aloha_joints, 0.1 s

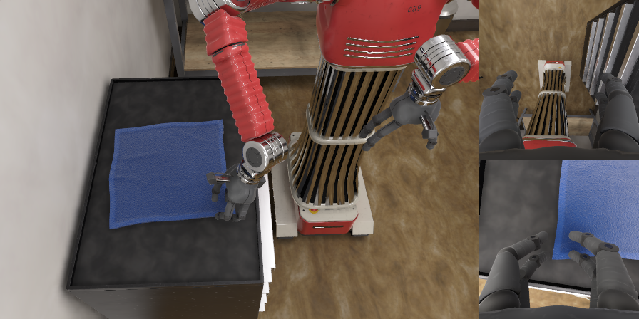R joints -56 141 26 89 -85 62 29, 554 -468 41, 7 -40 -91, -99 -17 0, 32, tips 18 -24 146, 18 24 147, -18 24 146, -18 -24 147. L joints 100 7 -83 85 -82 98 -11, 468 -57 191, 0 0 -100, 0 -100 0, 126, tips 18 74 147, 18 -74 147, -18 -74 147, -18 74 147. Torso joints 510. Camera 983 -438 908, -55 1 -84, 3 100 0
[1.753, 0.119, -1.455, 1.482, -1.426, 1.718, -0.189, 1.00, 0.018, 0.074, 0.147, 0.018, -0.074, 0.147, -0.018, -0.074, 0.147, -0.018, 0.074, 0.147, -0.985, 2.452, 0.448, 1.548, -1.476, 1.074, 0.502, 0.25, 0.018, -0.024, 0.146, 0.018, 0.024, 0.147, -0.018, 0.024, 0.146, -0.018, -0.024, 0.147, 0.510]

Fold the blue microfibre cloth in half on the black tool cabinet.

[1.753, 0.118, -1.455, 1.482, -1.426, 1.718, -0.188, 1.00, 0.018, 0.074, 0.147, 0.018, -0.074, 0.147, -0.018, -0.074, 0.147, -0.018, 0.074, 0.147, -0.983, 2.446, 0.440, 1.563, -1.486, 1.066, 0.514, 0.25, 0.018, -0.024, 0.146, 0.018, 0.024, 0.147, -0.018, 0.024, 0.147, -0.018, -0.024, 0.147, 0.510]
